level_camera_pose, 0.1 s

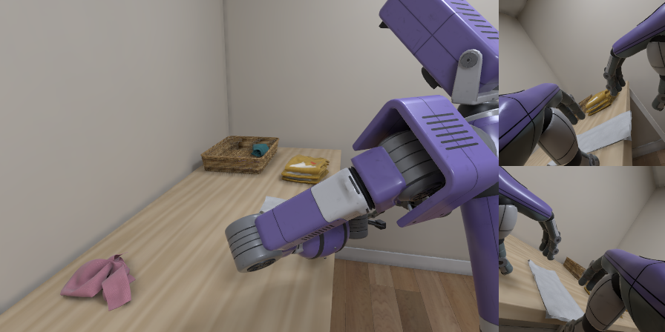R 349 456 974, -45 74 49, -50 -67 55, 58, tips 15 10 125, 21 83 125, 4 83 125, -13 84 122. L 246 454 931, -3 74 67, 3 67 -74, 58, tips 15 -10 124, 21 -83 125, 4 -83 125, -13 -84 122. Base. Camera 1333, -1 30 95, 100 3 0
R587614494455574549450433555058t500500500i500500500m500500500r500500500 L562613483497574567503567426058t500500500i500500500m500500500r500500500 B500500500

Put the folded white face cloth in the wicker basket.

L562614483m500499500 B501490509
